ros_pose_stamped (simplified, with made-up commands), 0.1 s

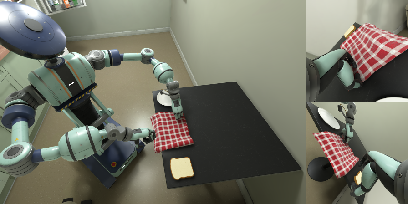R 618 46 116, 36 3 -93, 36 92 17, 38, tips 15 10 114, 15 83 115, 6 44 74, -10 40 66. L 607 357 -2, 12 12 -99, -71 71 0, 10, tips 17 -29 107, 18 -63 108, 6 -44 74, -10 -40 66. Camera 884 -186 826, -44 50 -75, 78 62 -5
right_pose: {position: {x: 0.6176, y: 0.0464, z: 0.1155}, orientation: {x: 0.195, y: 0.964, z: 0.051, w: 0.175}}
right_gripper: {position: 0.0385}
right_thumb: {thumb_x: 0.0153, thumb_y: 0.0101, thumb_z: 0.1141}
right_index: {index_x: 0.0152, index_y: 0.0835, index_z: 0.1150}
right_middle: {middle_x: 0.0064, middle_y: 0.0436, middle_z: 0.0742}
right_ring: {ring_x: -0.0100, ring_y: 0.0399, ring_z: 0.0661}
left_pose: {position: {x: 0.6068, y: 0.3570, z: -0.0016}, orientation: {x: -0.380, y: 0.921, z: 0.031, w: 0.077}}
left_gripper: {position: 0.0098}
left_thumb: {thumb_x: 0.0175, thumb_y: -0.0287, thumb_z: 0.1067}
left_index: {index_x: 0.0180, index_y: -0.0629, index_z: 0.1080}
left_middle: {middle_x: 0.0063, middle_y: -0.0439, middle_z: 0.0742}
left_ring: {ring_x: -0.0098, ring_y: -0.0405, ring_z: 0.0657}

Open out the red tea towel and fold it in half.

right_pose: {position: {x: 0.6179, y: 0.0466, z: 0.1153}, orientation: {x: 0.195, y: 0.964, z: 0.051, w: 0.175}}
right_gripper: {position: 0.0383}
right_thumb: {thumb_x: 0.0153, thumb_y: 0.0102, thumb_z: 0.1139}
right_index: {index_x: 0.0154, index_y: 0.0830, index_z: 0.1148}
right_middle: {middle_x: 0.0064, middle_y: 0.0437, middle_z: 0.0748}
right_ring: {ring_x: -0.0100, ring_y: 0.0399, ring_z: 0.0662}
left_pose: {position: {x: 0.6063, y: 0.3576, z: -0.0046}, orientation: {x: -0.380, y: 0.921, z: 0.032, w: 0.076}}
left_gripper: {position: 0.0038}
left_thumb: {thumb_x: 0.0174, thumb_y: -0.0327, thumb_z: 0.1067}
left_index: {index_x: 0.0180, index_y: -0.0579, index_z: 0.1081}
left_middle: {middle_x: 0.0063, middle_y: -0.0439, middle_z: 0.0743}
left_ring: {ring_x: -0.0098, ring_y: -0.0405, ring_z: 0.0658}
